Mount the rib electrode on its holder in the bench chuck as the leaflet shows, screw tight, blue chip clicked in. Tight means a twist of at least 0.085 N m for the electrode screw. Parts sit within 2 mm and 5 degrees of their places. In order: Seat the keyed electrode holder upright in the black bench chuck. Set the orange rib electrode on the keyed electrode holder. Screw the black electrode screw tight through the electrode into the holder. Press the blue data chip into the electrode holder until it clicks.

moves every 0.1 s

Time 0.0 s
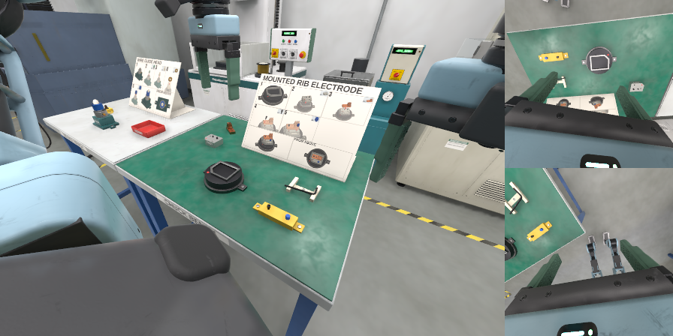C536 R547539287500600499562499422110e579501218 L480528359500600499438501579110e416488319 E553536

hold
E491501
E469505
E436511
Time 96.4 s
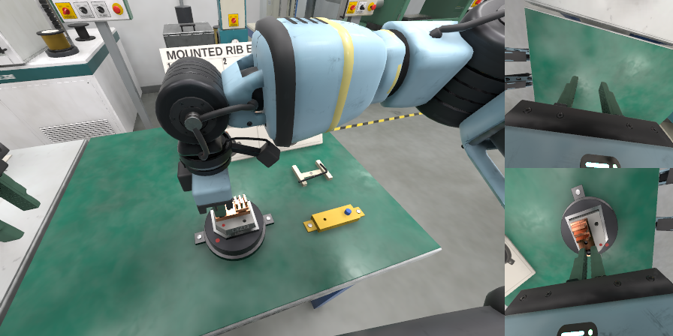C546 R484580299501600500512500401009e560518306 L417563283500600500471500596040e363525230 E492546

R499500499500560501500
R499500499500559500500
R499500499499560500500e498486495
R499500499499560500500
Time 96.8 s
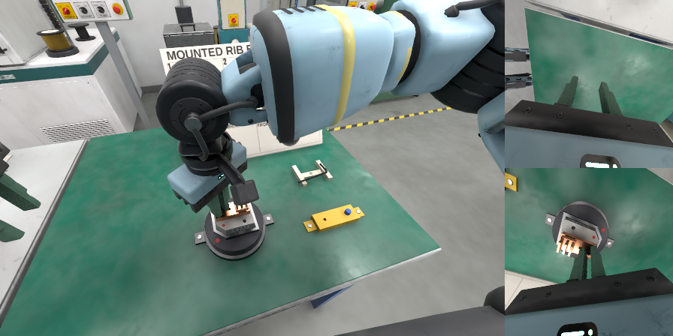C546 R484580299500600499431500428009e560513304 L417563283500600500471500596040e363525230 E492546

R499500499500560500500
R499500499500559500500
R499500499500560500500e496483492
R499500499500560500500
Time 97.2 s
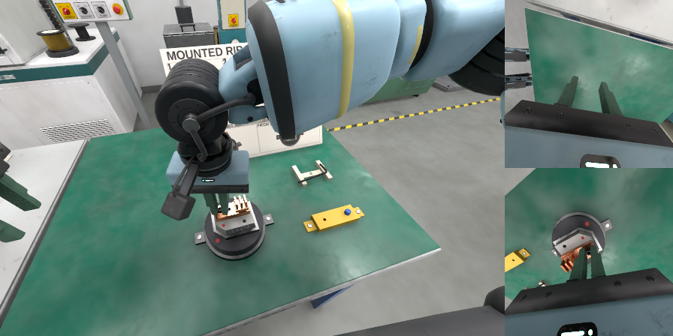C546 R484581299500600500400500508009e559506301 L417564283500600500471500596040e363525230 E492546

R499500499500560500500
R499500499499560500500e494483490
R499500499499560500500
R499500499500560500500
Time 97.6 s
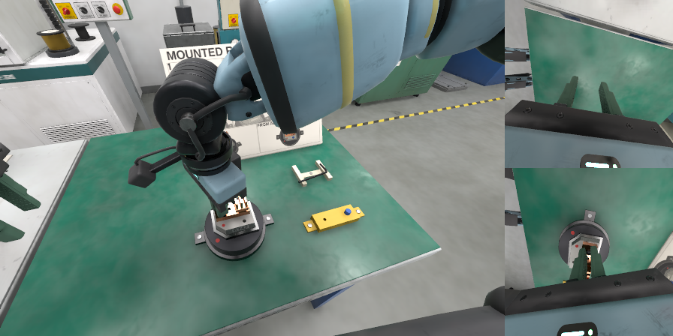C546 R484580299500600499443501582009e557499297 L417563283500600500471500596040e363525230 E492546

R499500499500548500500
R499500499500525500500
hold
hold
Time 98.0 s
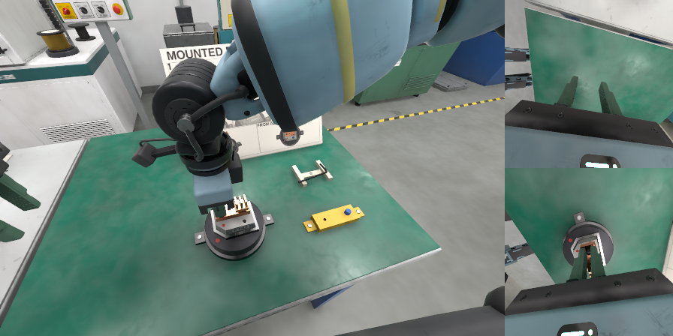C546 R484580299501600500474500597009e555495294 L417563283500600500471500596040e363525230 E492546

R500500500500500500500
hold
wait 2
R500500500500500500510
R500500500500500500506
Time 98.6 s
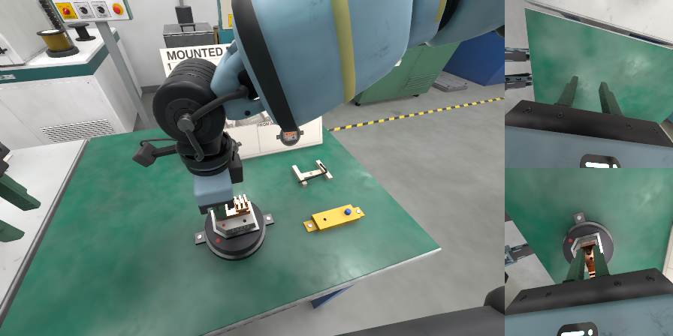C546 R484580299501600500474500597018e555495294 L417563283500600500471500596040e363525230 E492546

R500500500500499500500
R500500500500482500500
R499500499500458500500
R499500499500444500500
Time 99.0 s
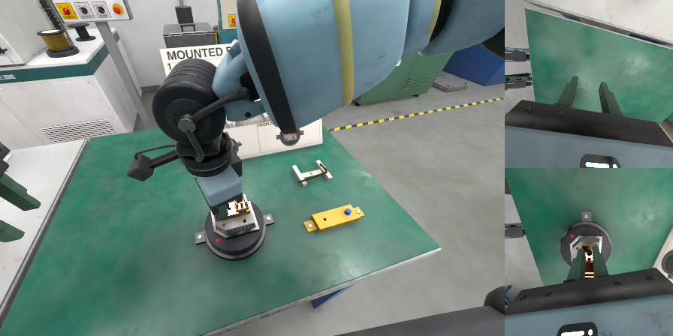C546 R484580298501600500439501579015e556498296 L417563283500600500471500596040e363525230 E492546

R500500500500440500500
R501500501500440500500
R501500501500440500500e505515508
R500501500500440500500
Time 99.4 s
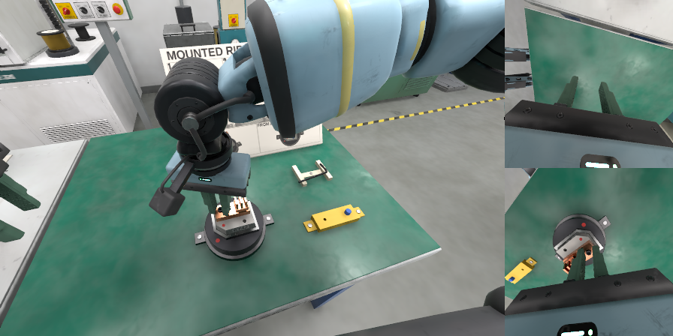C546 R484580298501600499400501502015e559505301 L417563283500600500471500596040e363525230 E492546

R500501500500440500500
R500500500500440501500
R500500500501440501500e504514506
R500500500501440500500
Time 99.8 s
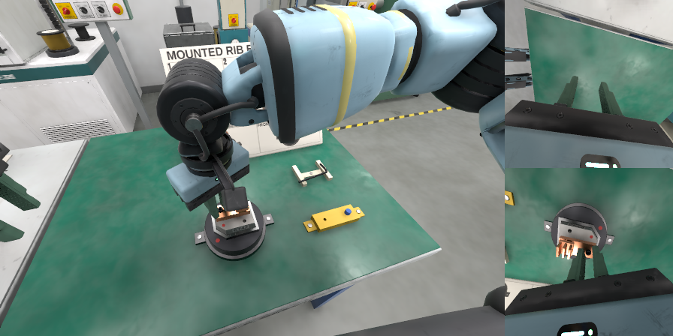C546 R484580298500600500435500424015e560512304 L417563283500600500471500596040e363525230 E492546

R500500500500440500500
R500500500500440500500e500512504
R500500500500440500500
R500500500500440500500
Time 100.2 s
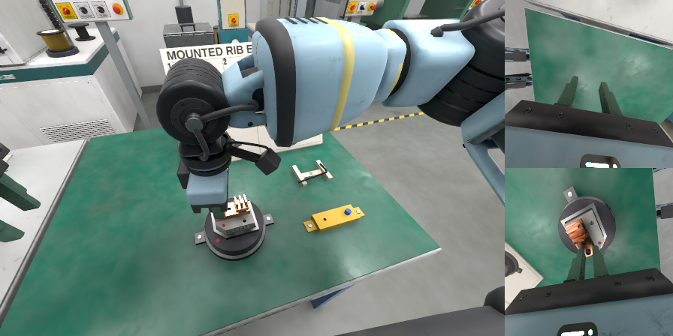C546 R484580298500600499519499402015e561518306 L417563283500600500471500596040e363525230 E492546

R500500500500440500500e501510503
R500500500500440500500
R500500500500440500500
R500501500500440500500
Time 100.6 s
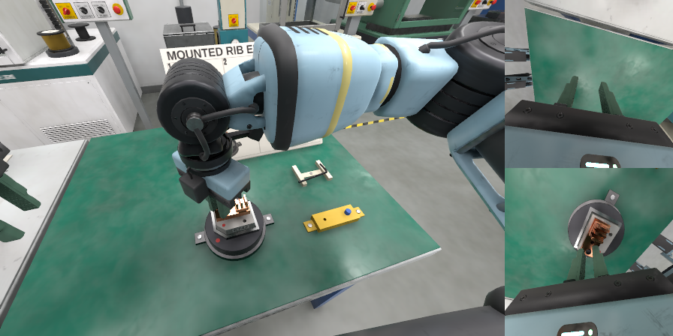C546 R484580298500600499588499453015e561523307 L417563283500600500471500596040e363525230 E492546

R500501501500440500500e499509502
R500500500500440500500
R500500500500440500500
R500500500500440500500e501505501
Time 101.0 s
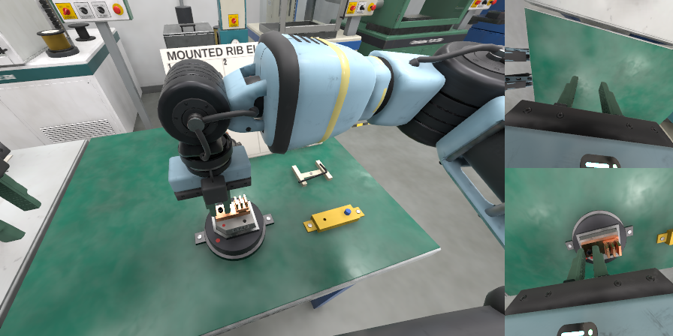C546 R484581299500600499592500539015e561527308 L417564283500600500471500596040e363525230 E492546

R500500500500440500500
R500500500500440500500
R500500500500441500485
R500500500501458500500
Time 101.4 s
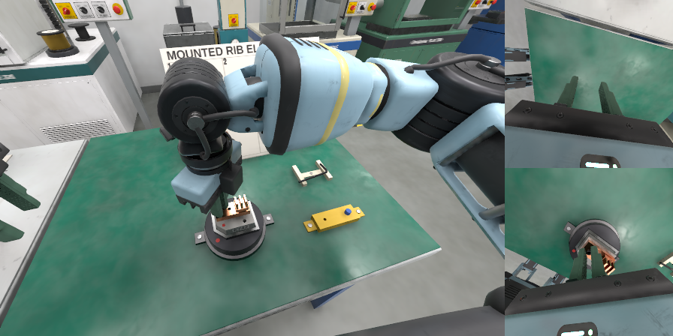C546 R484580299500600499531501595009e560530309 L417563283500600500471500596040e363525230 E492546

R500501500500481500500
hold
R500501500500501500500
R500501500500518500500
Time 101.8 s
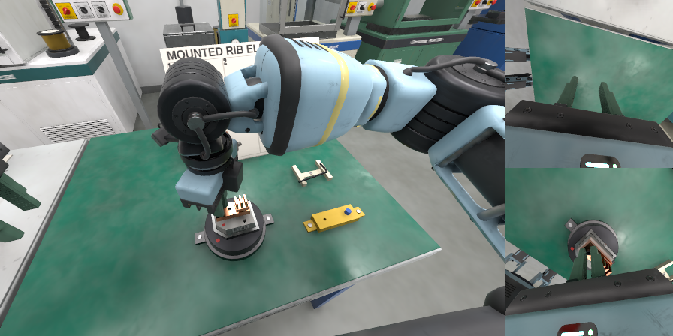C546 R484580299500600499526500597009e560531309 L417563283500600500471500596040e363525230 E492546

R500501500500542500500e501493500
R500501500500557500500
R500501499500560500500
R500501499500560500500e500490498
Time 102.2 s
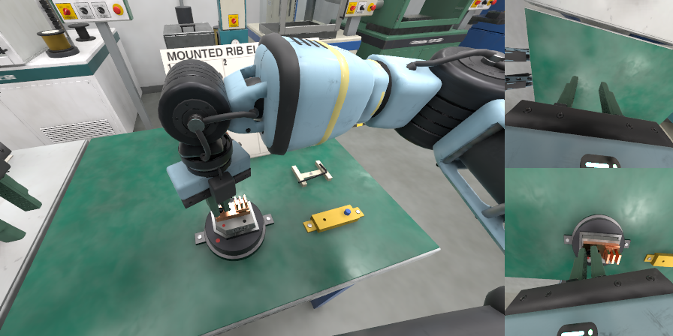C546 R484581299500600500588500548009e561528308 L417564283500600500471500596040e363525230 E492546

R500501499500560500500
R500501499500560500500
R500501499500560500500
R500500499499560501500e500491498
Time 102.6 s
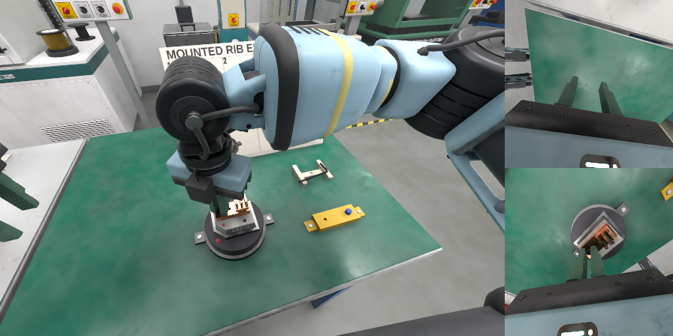C546 R484580298501600500593499462009e561524307 L417563283500600500471500596040e363525230 E492546

R499500499499560501500
R499500499500559500500
R499500499500560500500e499489497
R499500499500560500500
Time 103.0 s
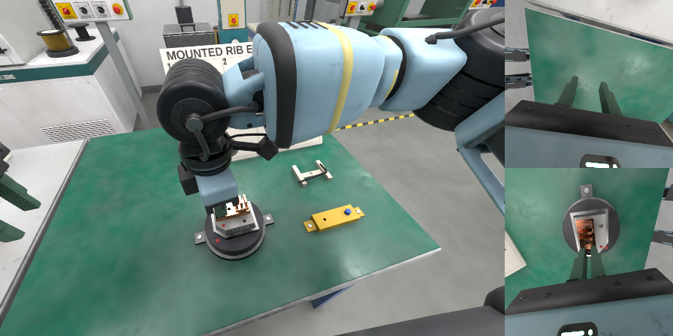C546 R484580299500600500529499404009e561520307 L417563283500600500471500596040e363525230 E492546

R499500499500560500500e499487496
R499500499500560500500
R499500499500559501500e500485495
R499500499500559501500
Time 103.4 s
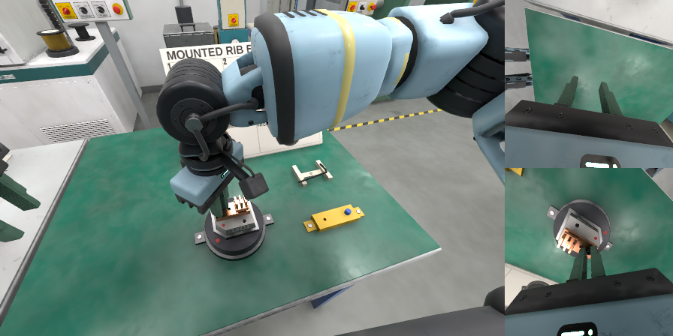C546 R484580299500600500444500417009e560514305 L417563283500600500471500596040e363525230 E492546

R499500499499560500500
R499500499499560500500
R499500499500560500500e497484493
R499500499500560500500
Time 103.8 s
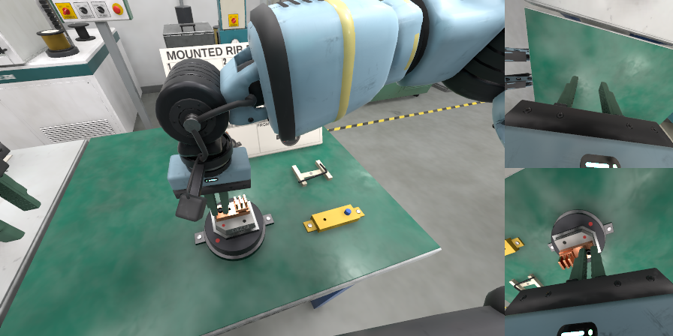C546 R484580299500600500400500491009e559509302 L417563283500600500471500596040e363525230 E492546

R499500499500560500500
R499500499499559500500e495483491
R499500499499559500500
R499500499500559500500
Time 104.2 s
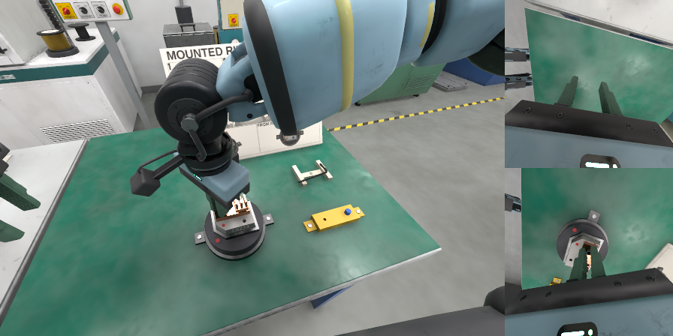C546 R484580299500600499430501571009e558501299 L417563283500600500471500596040e363525230 E492546

R499500499500559500500
R499500499500542500500
R499500499500519500500
hold
